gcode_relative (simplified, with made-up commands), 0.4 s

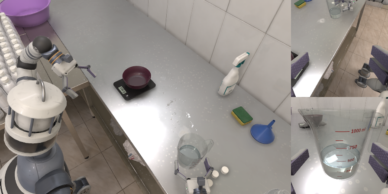R 548 -293 71, 52 84 -14, 85 -53 0, 120. L 305 153 289, 36 -66 -67, -89 -46 -3, 120. Camera 183 -464 921, 36 52 -77, 83 -56 1

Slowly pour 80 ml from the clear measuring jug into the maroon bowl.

T1 G91 G1 X-28.8 Y-46.1 Z32.3
